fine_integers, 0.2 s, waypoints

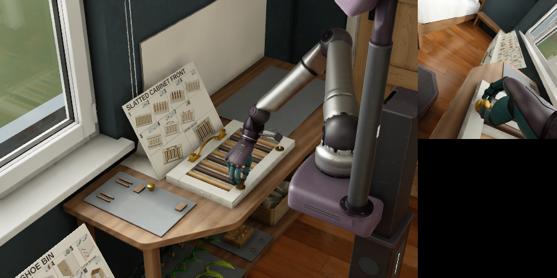R 420 -43 61, 0 0 -100, 10 99 0, 18, tips 16 30 124, 24 63 125, 7 63 124, -10 43 56, -22 42 50. Base. Camera -481 1453 1382, 47 -69 -55, -83 -56 -1
41978,-4285,6101,-1637,-31352,13,1773,1554,3031,12435,2406,6317,12484,674,6290,12432,-1026,4276,5562,-2181,4211,5044,0,0,0

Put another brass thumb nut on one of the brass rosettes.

41754,-4295,6157,-10985,-29399,-6,290,1654,4331,12135,2272,5547,12230,574,5890,12332,-1039,4301,5525,-2131,4167,5131,-25,1,1
